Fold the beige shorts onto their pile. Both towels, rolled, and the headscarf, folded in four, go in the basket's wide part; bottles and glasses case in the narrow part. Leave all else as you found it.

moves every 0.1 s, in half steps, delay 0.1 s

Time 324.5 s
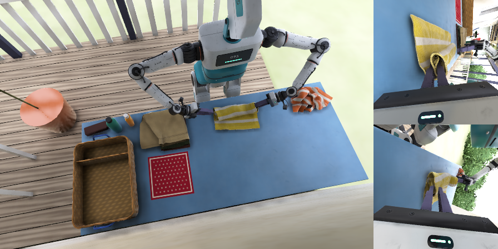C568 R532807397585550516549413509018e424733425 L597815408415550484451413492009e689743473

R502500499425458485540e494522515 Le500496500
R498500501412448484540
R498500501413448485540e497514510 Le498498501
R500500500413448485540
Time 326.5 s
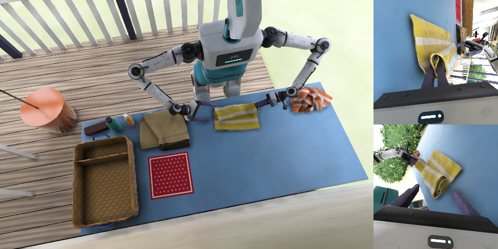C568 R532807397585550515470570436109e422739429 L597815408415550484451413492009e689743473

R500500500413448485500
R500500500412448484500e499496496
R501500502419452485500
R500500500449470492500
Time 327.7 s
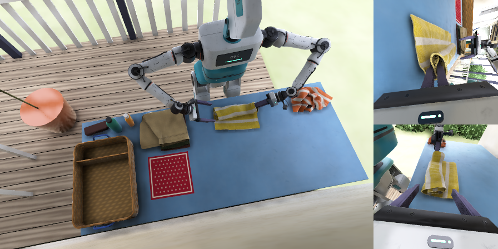C568 R536804395582557512510506401121e423738427 L597815408415550484451413492009e689743473

R525472481514520523500
R525474481513520521500
R526474483513520521500
R524476483513520521500e527480449
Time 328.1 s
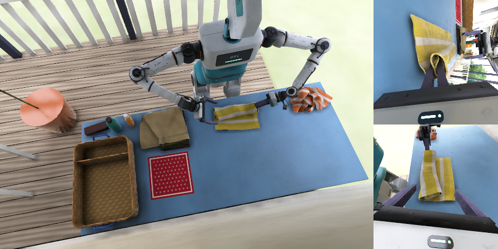C568 R541798391572569507494516401128e427737418 L597815408415550484451413492009e689743473

R526488485511524520500e532478447
R531502485508528518500e537482447
R531508485506530517500
R531508485506530517500
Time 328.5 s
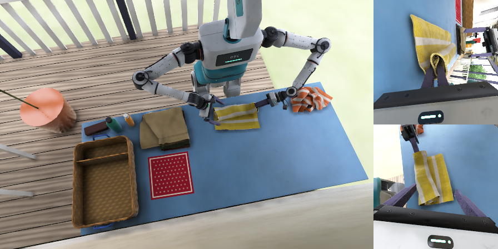C568 R548797388562579499473521406128e435732407 L597815408415550484451413492009e689743473

R531508485506530517500
R531508485506530517500
R531508485507530514500
R532508487507530514500
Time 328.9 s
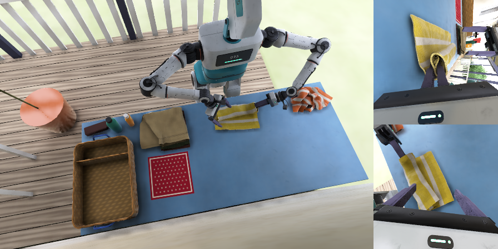C568 R554798385550586490450519415128e448729394 L597815408415550484451413492009e689743473

R530506488505530515500
R530506488506530517500e581478458
R530508488506530517500e584476463
R530508488506530517500
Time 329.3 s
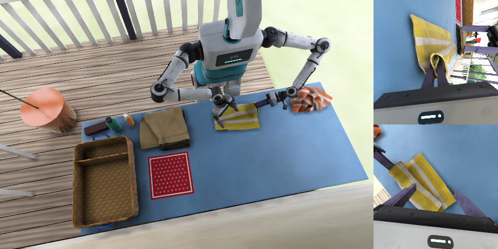C568 R561800382536592485430516430128e466724385 L597815408415550484451413492009e689743473

R528508488506530517500
R528508490505528515500
R526518491502530512500
R522528490499532509500
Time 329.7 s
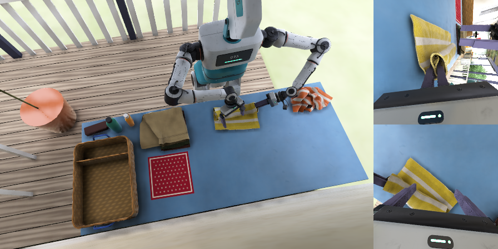C568 R568802379520596482415508448128e483723380 L597815408415550484451413492009e689743473

R520534491498532507500
R523534492498532507500
R523534492498532507500
R519536494498530507500
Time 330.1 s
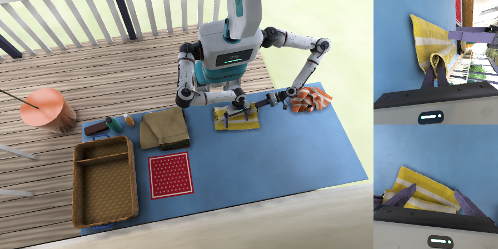C568 R572809377509597478404502471128e496726379 L597815408415550484451413492009e689743473

R511544496499518503500
R504548499498506501500 L500498500
R500540500 L500492500
R500526500 L500488500
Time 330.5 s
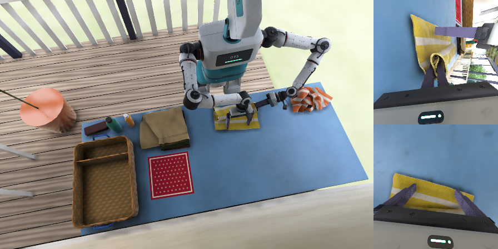C568 R574819377504597476402499483128e502731379 L597815408415550484451413492009e689743473

R500512500 L500492500
L500496500
hold
hold
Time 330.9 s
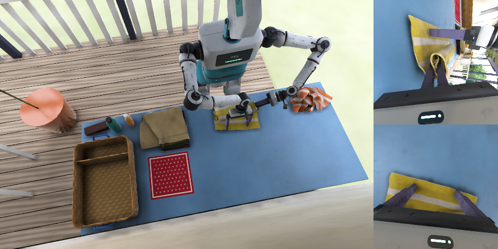C568 R574821377504597476402500482127e502732379 L597813408415550485451413492009e689742474

R501504491e504496501 L500500500470518493500
R504504482 L502500499441536488500
R504504475 L502500499432540487500
R504504475 L500502500430540488500
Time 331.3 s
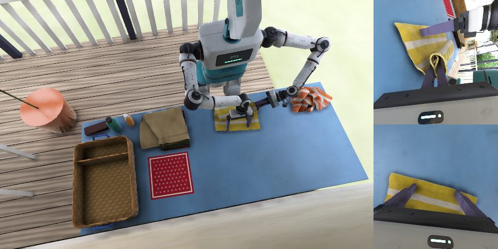C568 R575821374504597476402500482128e502732379 L597813408415550485447421532009e689743474

R504504475 L498500501430542488500
R504504475 L500500500430542488500
R504504475 L500500500428542489500
R504504475 L500500500428542489500e500500500
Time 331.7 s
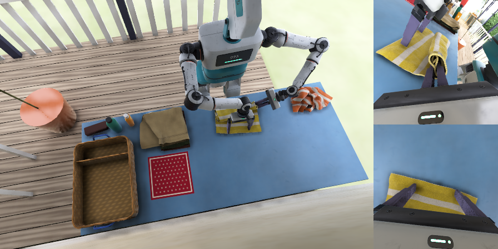C568 R576821369504597476402500482128e502732379 L597813408415550485460457581008e689746476

R505504477 L500500500430542488500
R504504475 L501500497430542488500
R504504475 L500502500430542488500
R504504475 L500500500430542488500
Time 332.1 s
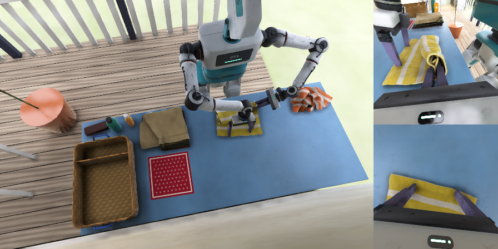C568 R578821364504597476402500482128e503733379 L597813408415550485488509599008e689746476

R504504475 L500500500430542488500
R504504475 L500502500428542489500
R504504475 L500500500428540489500
R504504475 L500500500430540488500
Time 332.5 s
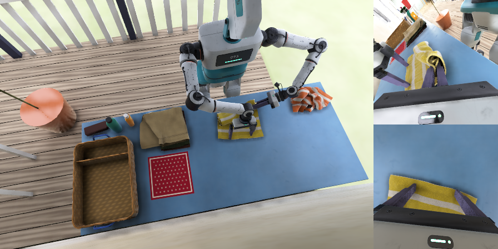C568 R579821359504597476402500482128e504733379 L597813408415550485520558579007e689748477

R503504478 L499500498430542488500
R505504477 L499500498430542488500
R504504475 L500500500428542489500e501500502
R504504475 L500500500428542487500
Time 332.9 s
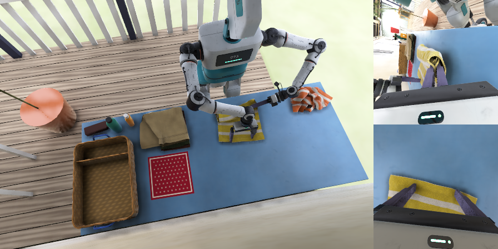C568 R580821354504597476402500482128e506734379 L597813408414550485544585529007e689749478

R504504475 L501500497430540486500
R504504475 L500500500430540488500
R505504477 L500500500430542488500
R505504477 L500500500430542488500
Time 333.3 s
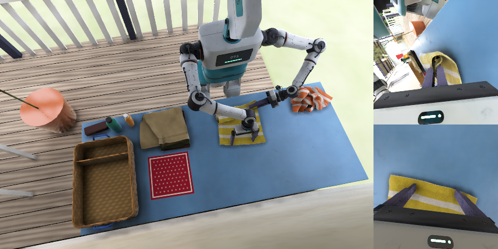C568 R581821349504597476402500482128e507735380 L597813408415550485552579468007e688751479

R504504475 L500502500430542488500
R504504475 L500502500428542489500
R505504477 L502500499428542489500
R505504477 L502500499430540488500e501498502
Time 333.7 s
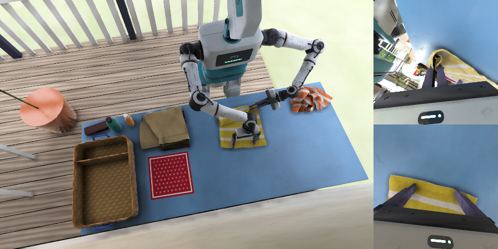C568 R582821344504597476402500482128e509736380 L597813408415550485539544419007e688753480

R504504475 L499500498430540486500
R505504477 L499500498434538487500
R503504484 L500502500459524493500
hold
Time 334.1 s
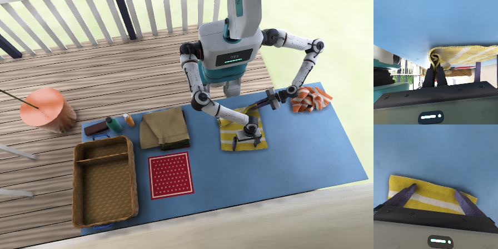C568 R583821340504597476402500482128e512737380 L597813408415550485518501402007e688753480

L500500500498502501500
L500500500
hold
hold
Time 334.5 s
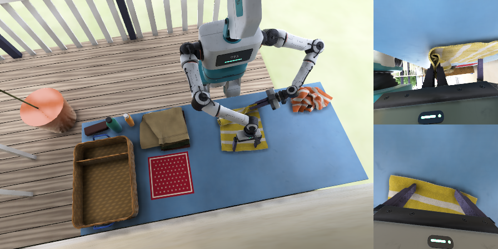C568 R583821340504597476402500482128e512737380 L597813408415550485517500401007e688753480

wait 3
L500500500500500500540
L500500500500500500540
L500502500500500500540
L499502498500500500540
L501500497499500498540
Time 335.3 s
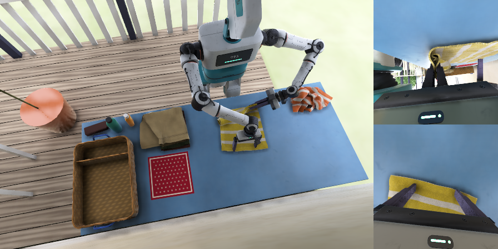C568 R583821340504597476402500482128e512737380 L597813408415550485517500402023e688753480

L502500499499500498530
L500500500
hold
hold
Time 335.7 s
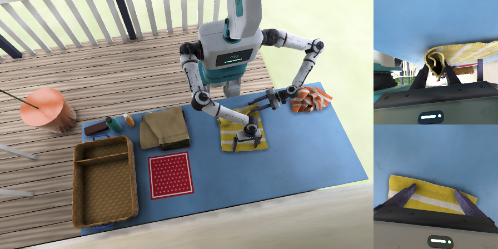C568 R583821340504597476402500482128e512737380 L597813408415551485517500402061e688753480

hold
hold
hold
L518488502501500502540
L538478506501500502540
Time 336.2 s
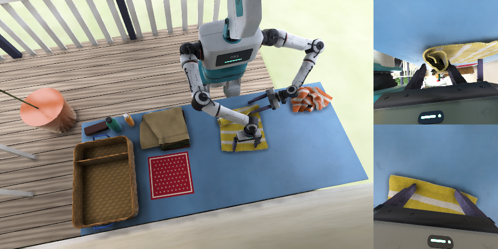C568 R583821340504597476402500482128e512737380 L597813408415550485517500401064e688752481

L545474508500500500540
L544474506500500500540
L549484500500500500540
L553496495500500500539
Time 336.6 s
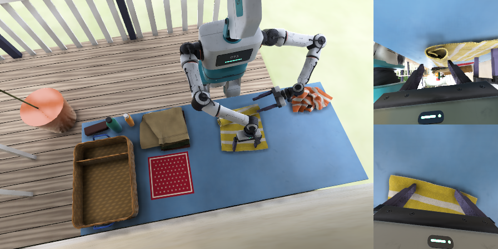C568 R583821340504597476402500482128e512737380 L607807410415550485518500402100e689747486

L554500492
L554500492
L554502492
L553504488
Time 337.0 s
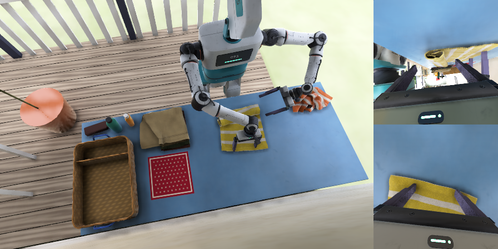C568 R583821340504597476402500482128e512737380 L619807408415550485518500402128e689746487

L540510469
L529516450
L525518443
L525520443e491528448
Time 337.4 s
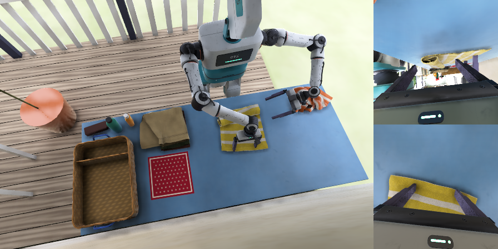C568 R583821340504597476402500482128e512737380 L628809400415550485517500402128e688751480

L525520443e489522444
L522518446e487524450
L514512466
hold
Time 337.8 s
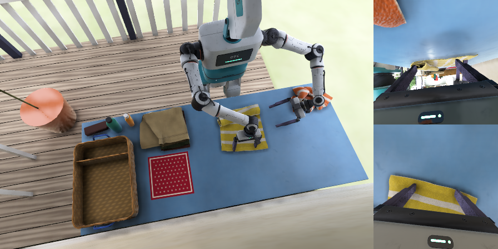C568 R583821340504597476402500482128e512737380 L633813389415550485517500401128e686756470

hold
hold
R504504482
R510504463
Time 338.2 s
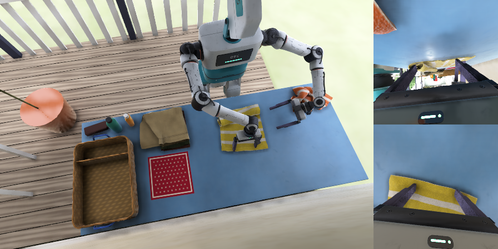C568 R583821340504597476402500482128e513737381 L633813388415550485517500402128e686756470

R514504455
R514504453
R514504453
R514504453
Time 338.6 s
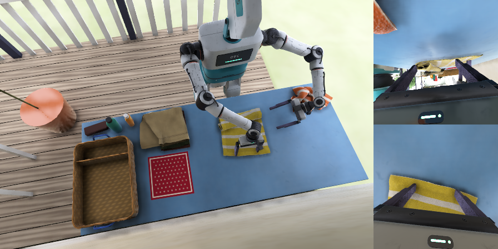C568 R586821330504597476402500482128e521740383 L633813389415550485518500402128e686756470

R514504455
R512504456
R510504467
hold
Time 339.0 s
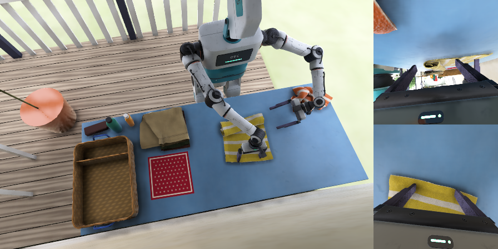C568 R589821321504597477402500482128e536744391 L633813389415550485518500402128e686756470

hold
hold
hold
R501494502
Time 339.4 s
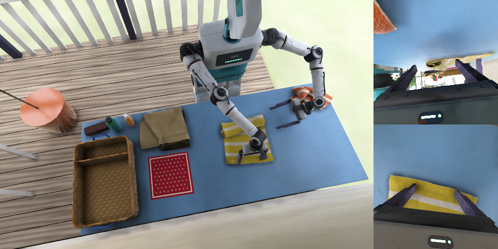C568 R589821320504597476402500482128e537744392 L633813389415550485518500402128e686756470

R501486508
R500488506
hold
hold
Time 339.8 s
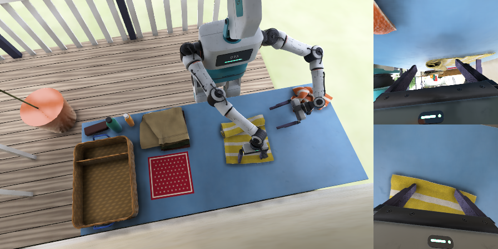C568 R589819321504597476402499482128e533742389 L633813388415550485518500402128e686756470

hold
R494500525506500500500
R488500553511500501500
R483500561511500502500
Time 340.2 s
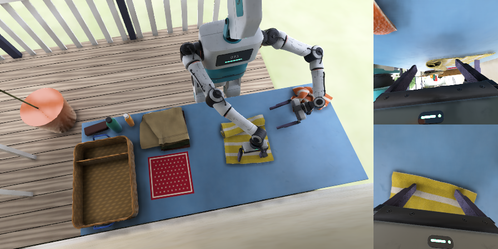C568 R588819327504598479402500482128e527740386 L633813388415550485518500402128e686756470

R483500563514500504500
R485502562513500502500
R485502562513500502500
R483500563513500502500
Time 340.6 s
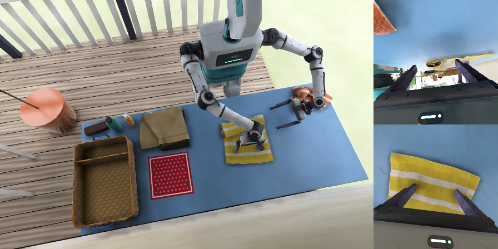C568 R585819340502599488402500482128e518739382 L633813388415550485518500402128e686756470

R485500562513500502500
R489502554511500502500
R491502548
R492502545507500502500
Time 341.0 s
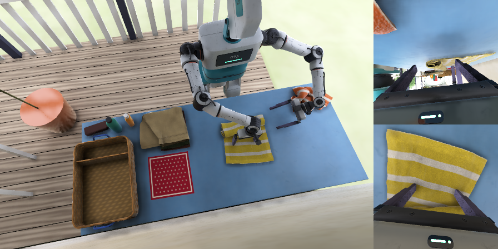C568 R582819353501600495402500482128e512738380 L633813388415550485518500402128e686756470

R492502545
R492502545506500500500e486490496
R493502542504500501500e490494497
R493502536e489498498
